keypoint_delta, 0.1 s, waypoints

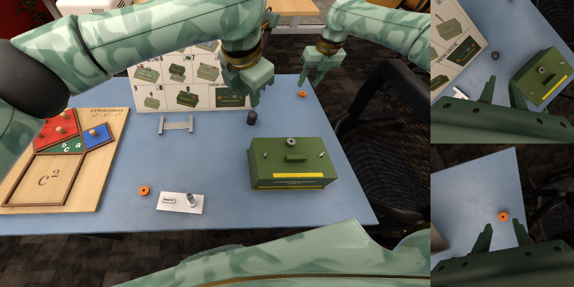R 335 406 521, 0 100 0, 100 0 0, 44. L 83 293 322, 26 95 18, 57 -1 -82, 29. Base. Camera 469, 0 84 54, 100 0 0

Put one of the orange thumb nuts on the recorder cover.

R502537502 L500500500500500500500500500 B500500500
